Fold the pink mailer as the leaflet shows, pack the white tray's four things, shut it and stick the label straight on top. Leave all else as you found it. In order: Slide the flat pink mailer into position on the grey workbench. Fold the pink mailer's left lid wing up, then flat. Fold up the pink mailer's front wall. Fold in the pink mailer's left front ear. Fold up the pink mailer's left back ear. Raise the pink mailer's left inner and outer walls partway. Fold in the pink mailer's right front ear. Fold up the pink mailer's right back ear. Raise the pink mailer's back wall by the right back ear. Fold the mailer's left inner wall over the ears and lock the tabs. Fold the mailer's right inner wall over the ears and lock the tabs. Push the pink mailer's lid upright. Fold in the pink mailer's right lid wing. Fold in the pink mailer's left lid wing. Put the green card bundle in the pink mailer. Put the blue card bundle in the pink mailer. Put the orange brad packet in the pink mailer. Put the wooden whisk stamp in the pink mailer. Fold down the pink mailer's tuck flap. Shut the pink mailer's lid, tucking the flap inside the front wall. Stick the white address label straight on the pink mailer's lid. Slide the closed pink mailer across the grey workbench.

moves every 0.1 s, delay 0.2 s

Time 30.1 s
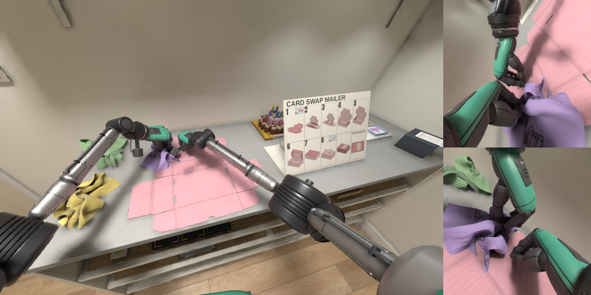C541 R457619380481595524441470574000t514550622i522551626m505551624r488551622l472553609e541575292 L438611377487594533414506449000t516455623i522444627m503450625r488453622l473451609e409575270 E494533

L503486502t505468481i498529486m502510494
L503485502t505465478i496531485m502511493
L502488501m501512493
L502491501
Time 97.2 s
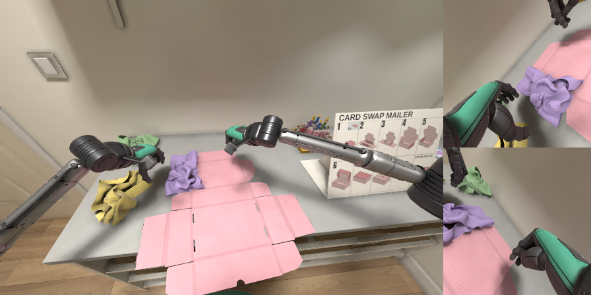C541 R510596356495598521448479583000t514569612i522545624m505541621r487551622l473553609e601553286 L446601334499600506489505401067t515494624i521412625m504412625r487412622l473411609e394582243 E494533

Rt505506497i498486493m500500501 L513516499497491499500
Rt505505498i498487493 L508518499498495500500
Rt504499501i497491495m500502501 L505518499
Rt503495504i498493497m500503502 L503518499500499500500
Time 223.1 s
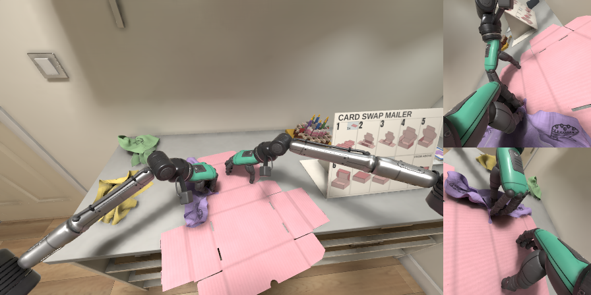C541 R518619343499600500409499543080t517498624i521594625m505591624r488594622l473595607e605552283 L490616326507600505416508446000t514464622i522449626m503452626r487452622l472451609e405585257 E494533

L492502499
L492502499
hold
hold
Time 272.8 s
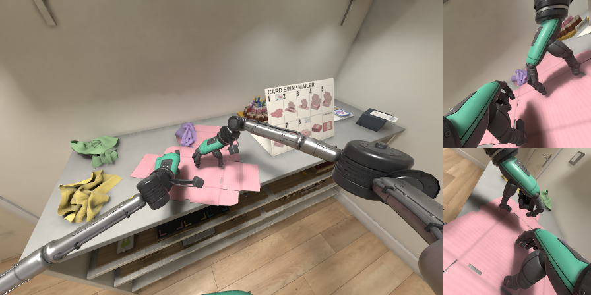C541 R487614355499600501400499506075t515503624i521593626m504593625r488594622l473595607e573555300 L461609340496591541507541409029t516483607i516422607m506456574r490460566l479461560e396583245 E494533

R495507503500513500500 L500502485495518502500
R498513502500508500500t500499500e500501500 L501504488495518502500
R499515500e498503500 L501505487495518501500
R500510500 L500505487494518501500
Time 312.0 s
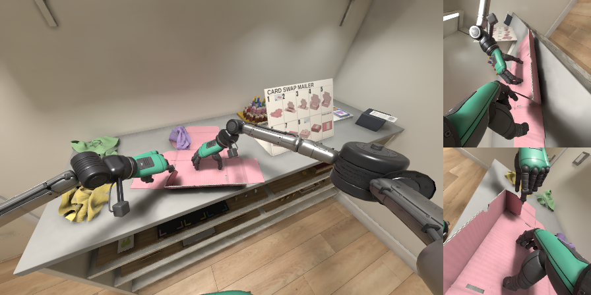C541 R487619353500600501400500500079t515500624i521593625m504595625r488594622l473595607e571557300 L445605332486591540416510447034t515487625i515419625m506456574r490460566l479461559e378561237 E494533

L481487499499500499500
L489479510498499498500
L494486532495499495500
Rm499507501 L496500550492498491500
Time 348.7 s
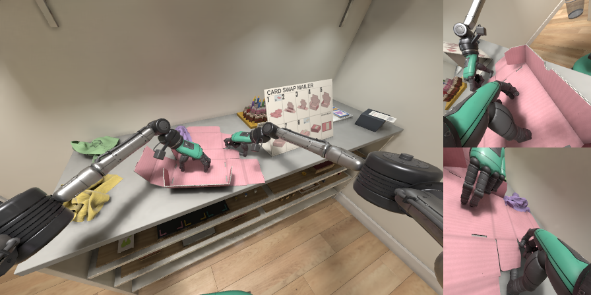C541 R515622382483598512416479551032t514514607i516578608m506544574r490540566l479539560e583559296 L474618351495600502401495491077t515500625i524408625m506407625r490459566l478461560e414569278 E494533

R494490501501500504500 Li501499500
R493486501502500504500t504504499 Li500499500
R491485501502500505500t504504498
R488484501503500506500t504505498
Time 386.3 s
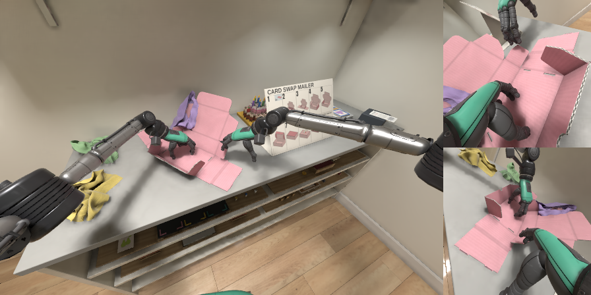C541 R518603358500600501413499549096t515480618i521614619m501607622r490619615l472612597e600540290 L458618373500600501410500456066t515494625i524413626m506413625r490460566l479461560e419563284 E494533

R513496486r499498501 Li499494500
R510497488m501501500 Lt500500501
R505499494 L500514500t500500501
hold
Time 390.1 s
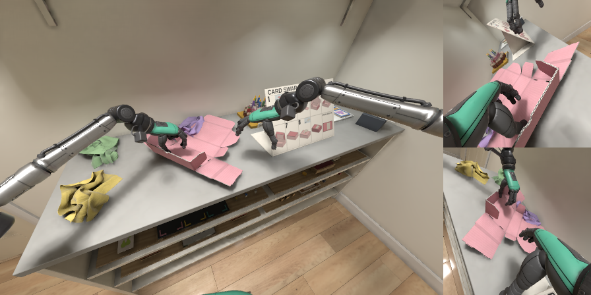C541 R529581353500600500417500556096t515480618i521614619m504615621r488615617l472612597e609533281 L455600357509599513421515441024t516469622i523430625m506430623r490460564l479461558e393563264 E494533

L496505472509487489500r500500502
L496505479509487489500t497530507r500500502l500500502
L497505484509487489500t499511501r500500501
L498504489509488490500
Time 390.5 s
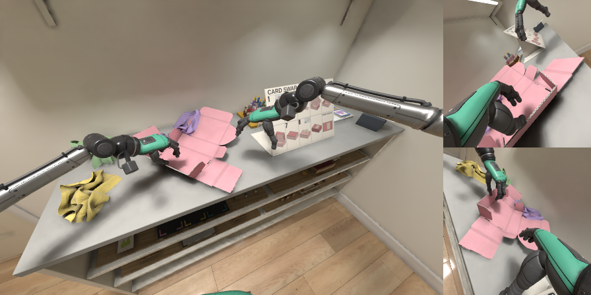C541 R529581353500600500417500556096t515480618i521614619m504615621r488615617l472612597e609533281 L453601346520594529437535430039t515479624i524426625m506426625r490460565l478461559e382563245 E494533

L500508494508490491500t500499500
L502512499506492493500
L505515504
L505517508501498499500
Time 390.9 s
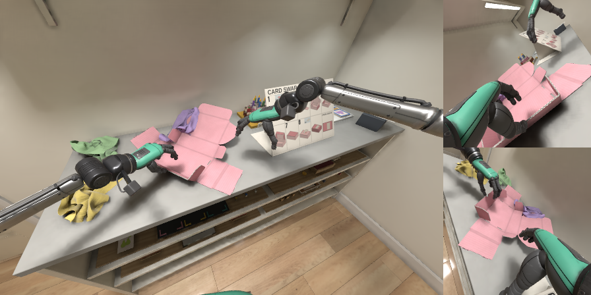C541 R529581353500600500417500556096t515480618i521614619m504615621r488615617l472612597e609533281 L453604343526587542454550427042t515482624i524425626m506425625r490460566l479461559e381567236 E494533

L505517509
L504517508
L503510505
hold
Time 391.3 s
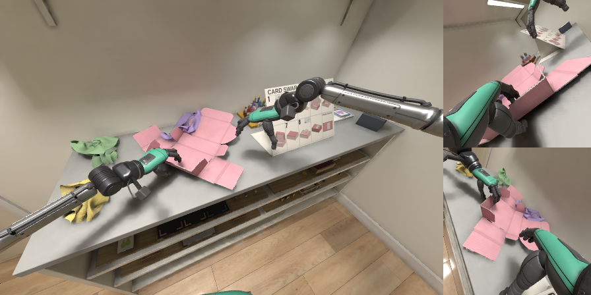C541 R529581353500600500417500556096t515480618i521614619m504615621r488615617l472612597e609533281 L455611347526586543455551426041t515481624i524425626m506425625r490460566l479461559e385573238 E494533

hold
hold
L504500496499498501500
L506499493497495502500
L507499491496494502500
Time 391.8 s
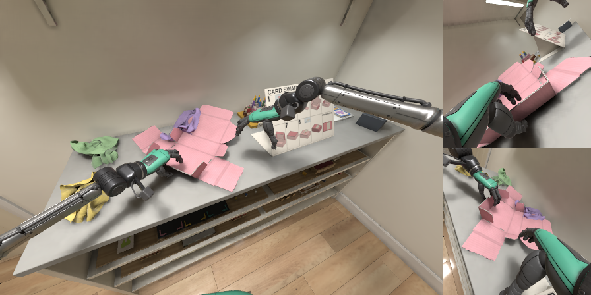C541 R529581353500600500417500556096t515480618i521614619m504615621r488615617l472612597e609533281 L456612347526586544455551426041t515481624i524425626m506425625r490460566l479461559e386574238 E494533

L506498491497494502500
L504499494498496501500
hold
L500500500500499500500
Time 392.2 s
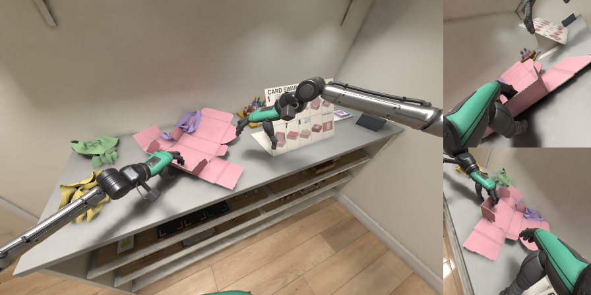C541 R529581353500600500417500556096t515480618i521614619m504615621r488615617l472612597e609533281 L458611343520589541460546421041t515481624i524425626m506425625r490460566l479461559e388579236 E494533

hold
hold
Lt500497500i500503500m500503500
L500500500t500495500i500505500m500505500
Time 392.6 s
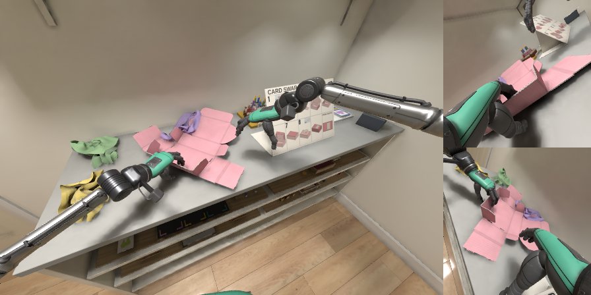C541 R529581353500600500417500556096t515480618i521614619m504615621r488615617l472612597e609533281 L458611343520589541461546420041t515481624i524425626m506425625r490460566l479461559e389580236 E494533

Li500506500m500505500
Lt500496500i500506500m500505500
Lt500496500i500506500m500505500
Lt500496500i500506500m500505500
Lt500496500i500506500m500505500
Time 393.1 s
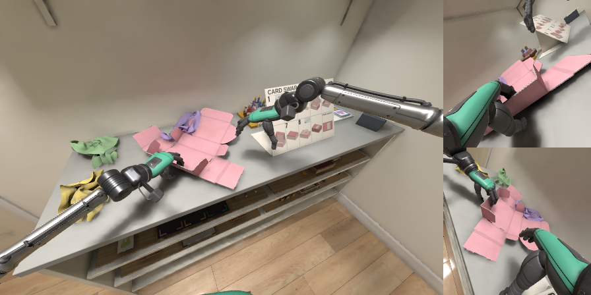C541 R529581353500600500417500556096t515480618i521614619m504615621r488615617l472612597e609533281 L458611343520589541461546420029t515476624i524432626m506432625r490460566l479461559e389580236 E494533

Lt500496500i499506500m500505500
Lt500496500i499501500m500505500
Lt500496500m500505500
Lt500496500m500503500
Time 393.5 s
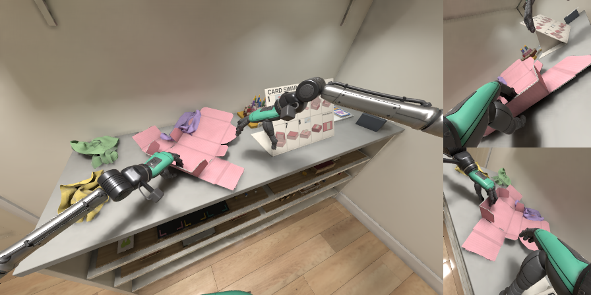C541 R529581353500600500417500556096t515480618i521614619m504615621r488615617l472612597e609533281 L458611343520589541461546420018t515471624i524438626m506438626r490460566l479461559e389580236 E494533

Lt500495500m500500499
Lt500495500
Lt500495500
Lt500495500
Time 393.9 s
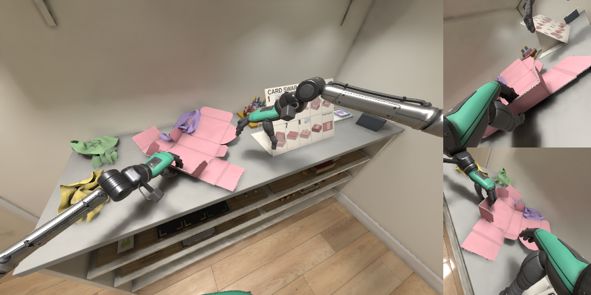C541 R529581353500600500417500556096t515480618i521614619m504615621r488615617l472612597e609533281 L458611343520589541461546420012t515465624i523437626m506440625r490460566l479461559e389580236 E494533

Lt500496500
Lt500495500
Lt500496499i500505499m500502500
Lt502483493i499512497m500509497r500499498l500500498
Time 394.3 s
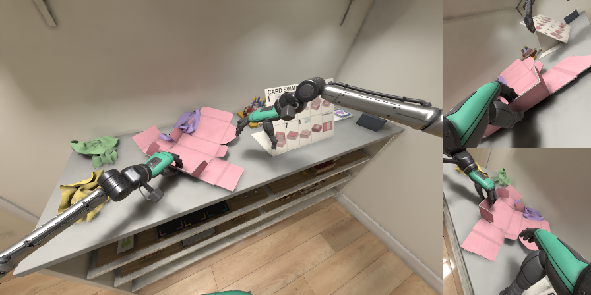C541 R529581353500600500417500556096t515480618i521614619m504615621r488615617l472612597e609533281 L458611343520589541461546420006t515460625i523437626m506440625r490460566l479461559e389580236 E494533

Lt504471484i498518493m499516492r500500497
Lt504469482i497517493m499517491r500500497l501500497
Lt504469482i497517493m499517491r500500497
Lt504469481r500500497l501499498
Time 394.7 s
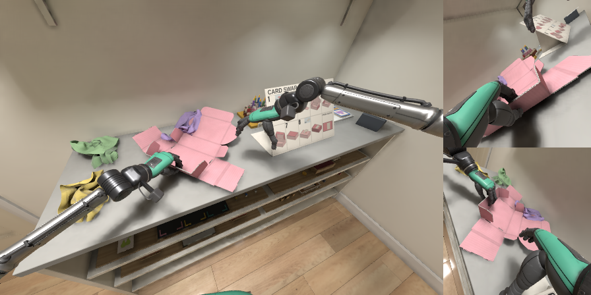C541 R529581353500600500417500556096t515480618i521614619m504615621r488615617l472612597e609533281 L458611343520589541461546420000t516454623i524442625m506442624r490460564l478461558e389580236 E494533

Lt505468481i496517492m499517491r500500497l501499498
Lt505467480i495518492r500500497l500500498
Lm499518491l500500498
Lt505467479m498518490r500499497l500500498
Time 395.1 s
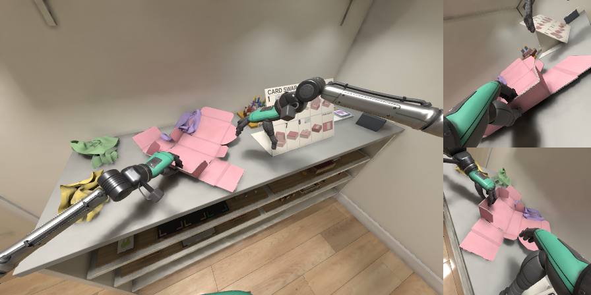C541 R529581353500600500417500556096t515480618i521614619m504615621r488615617l472612597e609533281 L458611343520589541461546420000t516454623i523443625m507442624r490460560l479460555e389580236 E494533

L503500498t505466479l500499498
L507500495500498500500t506465478i497519491m499519489
L513501490500495500500r499499499l500499499
L519502487500492500500
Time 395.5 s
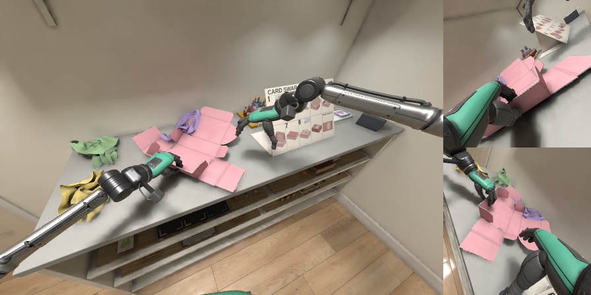C541 R529581353500600500417500556096t515480618i521614619m504615621r488615617l472612597e609533281 L460611343519589542462546420000t516454623i525443625m507443624r491459557l479459552e390581235 E494533

L524502485500490500500
L526502484500489500500r500498499l500499499
L528503484500487500500
L528503485500486501500
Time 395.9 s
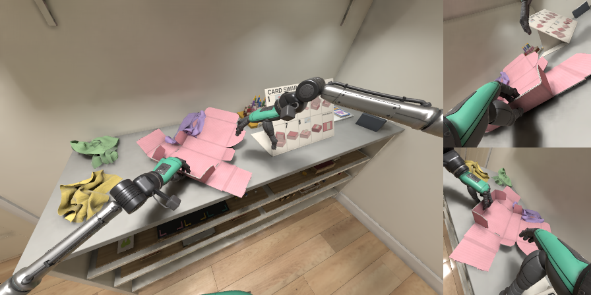C541 R529581353500600500417500556096t515480618i521614619m504615621r488615617l472612597e609533281 L468612337514589544473546415000t517455623i529445624m507443625r490458556l478458551e400592231 E494533

L528502486500486501500
L528502487500486500500
L527501488500486500500
L524500490500486500500
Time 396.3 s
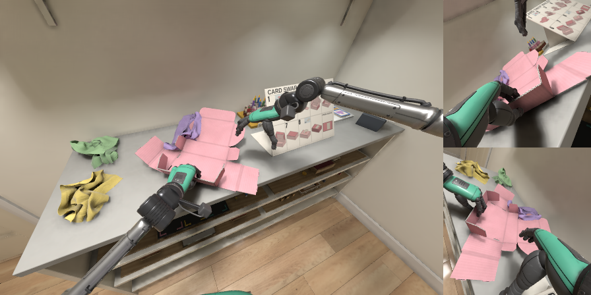C541 R529581353500600500417500556096t515480618i521614619m504615621r488615617l472612597e609533281 L479613331505589545490546412000t517455623i529445624m507443625r490457556l478458551e418603227 E494533

L521500492500488501500
L517500495500490501500
L513500496500493500500t505464477i491518491e518503504
L509500497500495500500e508500506
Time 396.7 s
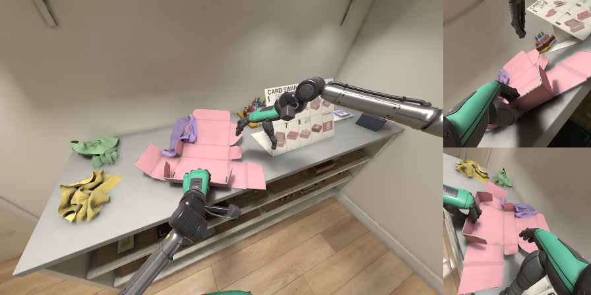C541 R529581353500600500417500556096t515480618i521614619m504615621r488615617l472612597e609533281 L488613328497589546506546411000t517455623i529445624m507442625r490457556l478458551e433607226 E494533

L504500499500497500500e503500506
Lt508465477i502517492e501500503
hold
L500499500
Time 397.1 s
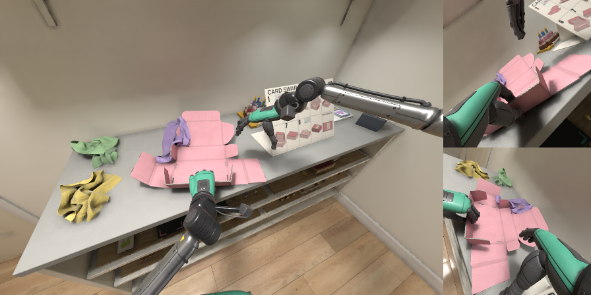C541 R529581353500600500417500556096t515480618i521614619m504615621r488615617l472612597e609533281 L490613327495589546510546412000t515454623i518443624m506443624r490457556l478458551e435608227 E494533

Lt506466478i499519491
hold
Lt504473485i501516493m498514492
Lt502490496i503507498m500505498
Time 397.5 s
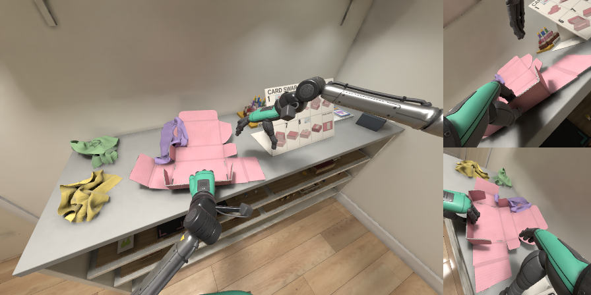C541 R529581353500600500417500556096t515480618i521614619m504615621r488615617l472612597e609533281 L490613327495589546510546412000t515454623i517443624m506443624r490457556l478458551e435608228 E494533

Lt501500500i502499500m501500500
Lt501501500i500498500m501499500
Lt501501499i500498500m501498500
Lt501501499i500498500m501498500
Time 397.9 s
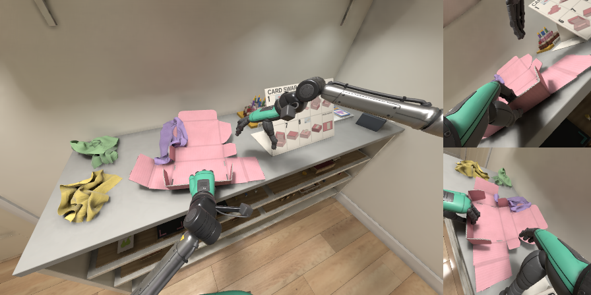C541 R529581353500600500417500556096t515480618i521614619m504615621r488615617l472612597e609533281 L490613327495589546510546412001t516457623i520441625m506441625r490457556l478458551e435608228 E494533

Lt500507500i500495500m501494500r500501501l500501501
Lt499516501i501488500m500488500r500501502l501503503
Lt499519501i502485500m500487500r500502506l501502505
Lt499514501i502490500m499492500r500501504l500501503
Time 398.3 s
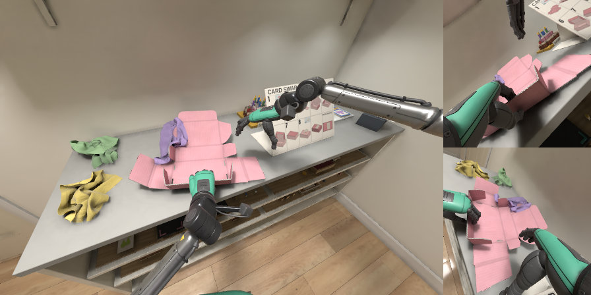C541 R529581353500600500417500556096t515480618i521614619m504615621r488615617l472612597e609533281 L490613327495589545510546412015t516464623i521435625m507434625r490458557l478459552e435608228 E494533

Li502497501m499498501r500503504l500499504
Li501502501r500502504l500500503
Lt500502500m500501500
Lt500501500l500500502
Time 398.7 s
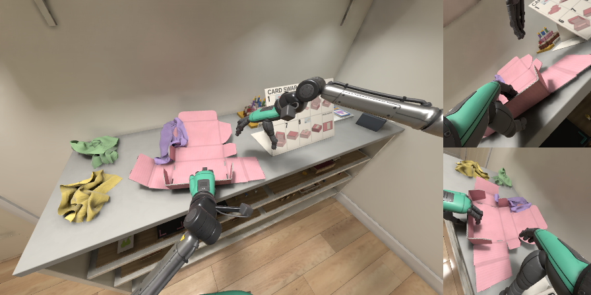C541 R529581353500600500417500556096t515480618i521614619m504615621r488615617l472612597e609533281 L490613327495589545510546412037t515478624i523426626m506427626r490461563l478460557e435608228 E494533

Lr500499501
Lr500499501l501500501
Lr500499501
L500498499
L501490495l500501501e496498504
L501480490e496498506
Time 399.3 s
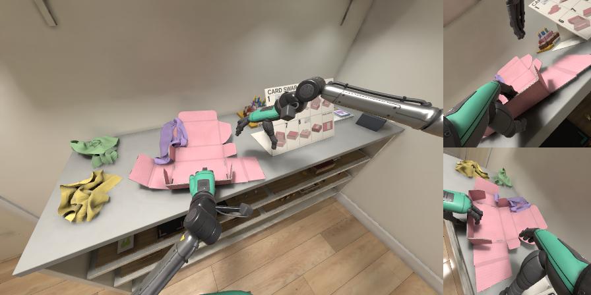C541 R529581353500600500417500556096t515480618i521614619m504615621r488615617l472612597e609533281 L490613327495589545510546412036t515479624i523427626m506428625r490460566l479460559e435608227 E494533

L501473490499502501500
L501473493498506502500
R500499500 L501477503496511503500
L499483512495515504500
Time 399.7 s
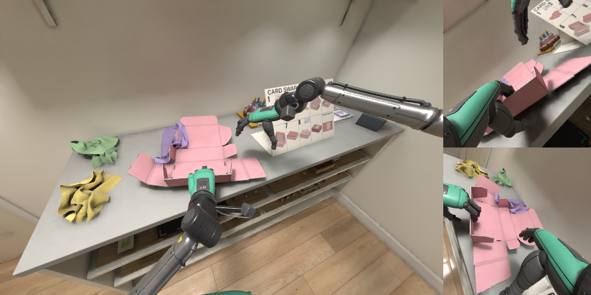C541 R529581353500600500417500556096t515480618i521614619m504615621r488615617l472612597e609533281 L490605324495589545508545411037t515479624i523427626m506427625r490460566l479461560e434607230 E494533

L498487517494517504500
L498490517494518504500
L497492516494519504500
L497494516494518504500
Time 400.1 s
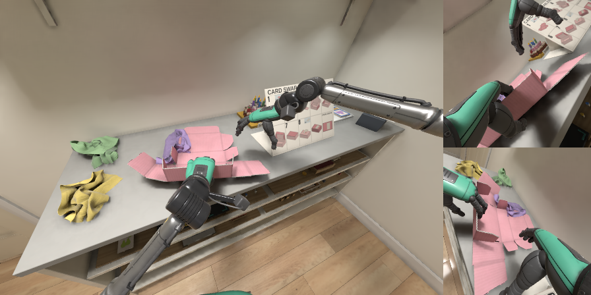C541 R529581353500600500417500556096t515480618i521614619m504615621r488615617l472612597e609533281 L490598329499592539486538409037t515479624i523427626m506427625r490460566l479461560e430604240 E494533

L496497515494518504500
L495500513494518504500
L493502512494518504500
L492505511493518504500
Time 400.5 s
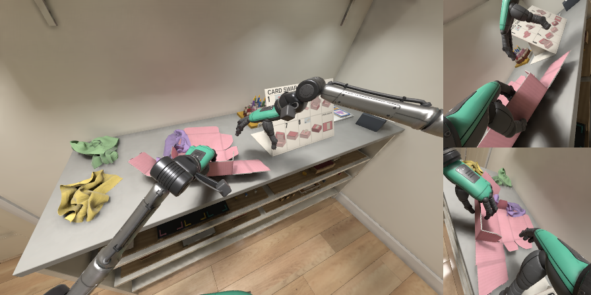C541 R529581353500600500417500556096t515480618i521614619m504615621r488615617l472612597e609533281 L489597335502595531460529413037t515479624i523427626m506427625r490460566l479461560e424599249 E494533

L492507511493518504500
L491509510494518504500
L491510510494518504500
L490511510494518504500
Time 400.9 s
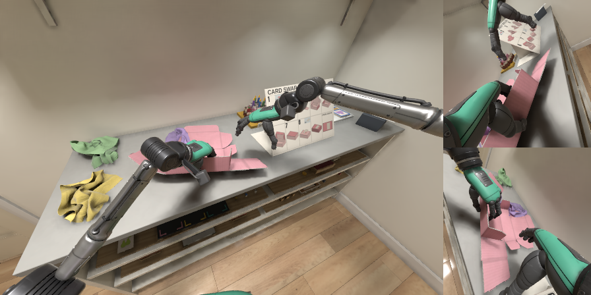C541 R529581353500600500417500556096t515480618i521614619m504615621r488615617l472612597e609533281 L486599339502598521437518424037t515479624i523427626m506427625r490460566l479461560e419594255 E494533

L490511510494518504500
L489511510494518504500
L490510510494518504500
L490509511494518505500
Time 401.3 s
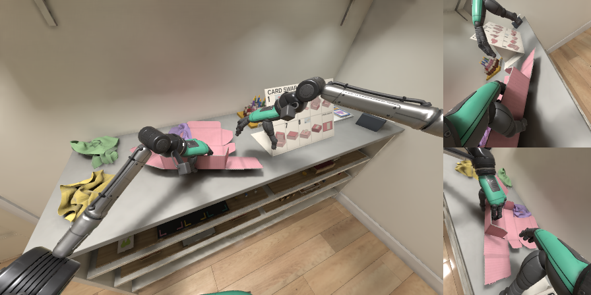C541 R529581353500600500417500556096t515480618i521614619m504615621r488615617l472612597e609533281 L482604343500599512419508442037t515479624i523427626m506427625r490460566l479461560e417588262 E494533

L491508511494518505500
L490508511494518504500t498499500i501501499
L490508511494518504500
L491507511494517504500t498498500
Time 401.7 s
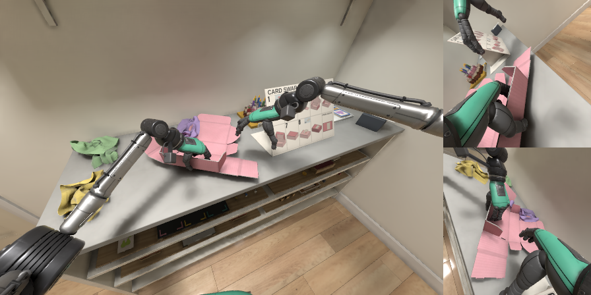C541 R529581353500600500417500556096t515480618i521614619m504615621r488615617l472612597e609533281 L478608347496600504406498465038t516480624i523427626m506427625r490460566l479461560e419582270 E494533

L494504507496511503500
hold
hold
Lt500499500i500500501
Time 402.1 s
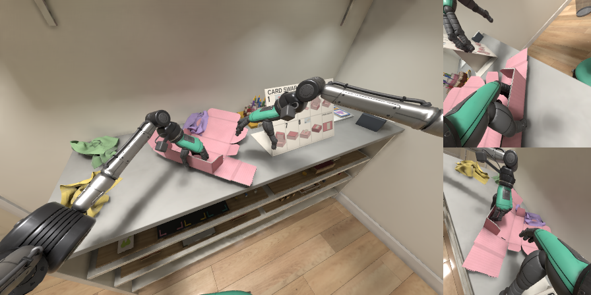C541 R529581353500600500417500556096t515480618i521614619m504615621r488615617l472612597e609533281 L474611350492600498402492484036t514479624i524428625m506427625r490460566l479461560e422577275 E494533

hold
Lt501500500
hold
L500499500501496500500
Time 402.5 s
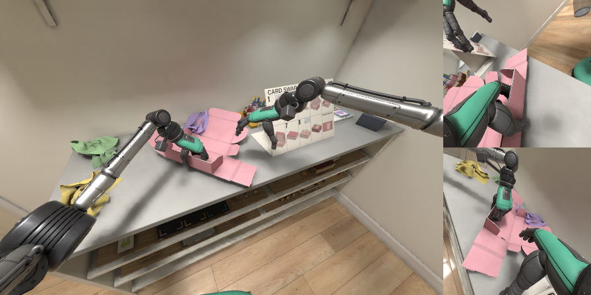C541 R529581353500600500417500556096t515480618i521614619m504615621r488615617l472612597e609533281 L474611350492600499402492484036t514478624i524428626m506427625r490460566l479461560e422577276 E494533

L500498500501490499500
L500497499502485498500
L500497499502483498500
L500497499502482498500
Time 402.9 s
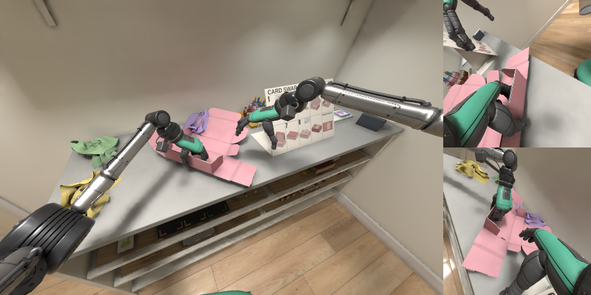C541 R529581353500600500417500556096t515480618i521614619m504615621r488615617l472612597e609533281 L474610350493600499403493475036t515478624i524428626m506427625r490460566l479461560e421579273 E494533

L500497499502482498500
L500497499502483498500
L500497499502483498500
L500498498502483498500
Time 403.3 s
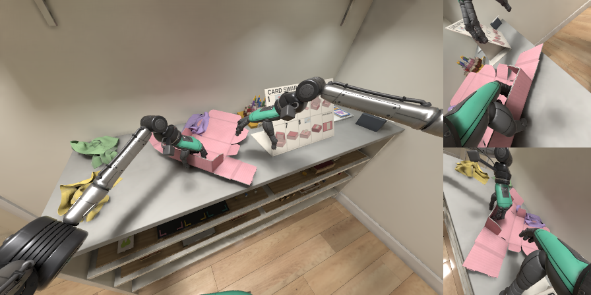C541 R529581353500600500417500556096t515480618i521614619m504615621r488615617l472612597e609533281 L475609350496600500413496451036t515478624i524428626m506427625r490460566l479461560e418583268 E494533

L500498498502483497500
L500497499502483497500
L500497499502483498500
L500497498502483498500
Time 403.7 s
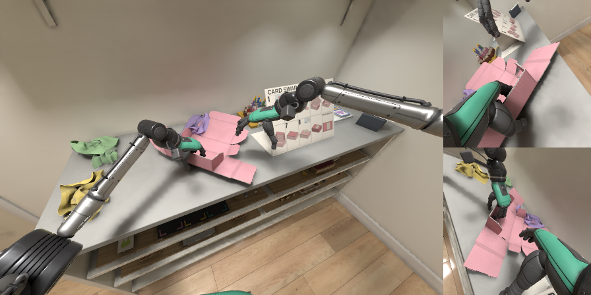C541 R529581353500600500417500556096t515480618i521614619m504615621r488615617l472612597e609533281 L475608349500600502427501431036t515478624i524428626m506427625r490460566l479461560e417587264 E494533

L501497498502483498500
L501497499501483498500
L501497499501483498500
L500498499501486499500
